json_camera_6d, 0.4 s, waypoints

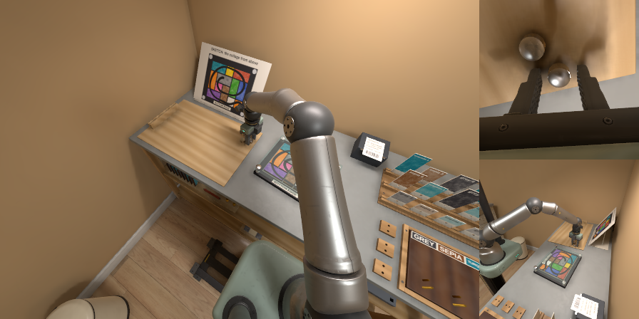R 55 -97 878, 0 57 82, 66 -62 43, 39. Base. Camera 690, 0 -57 -82
{"arm": {"position": [0.055, -0.097, 0.878], "rotation": [-0.750, -0.541, 0.380, 0.661, -0.618, 0.425], "gripper": 0.039}, "base": [0.000, 0.000, 0.000]}

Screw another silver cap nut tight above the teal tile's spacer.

{"arm": {"position": [0.056, -0.096, 0.880], "rotation": [-0.750, -0.542, 0.378, 0.661, -0.619, 0.424], "gripper": 0.000}, "base": [0.000, 0.001, 0.000]}
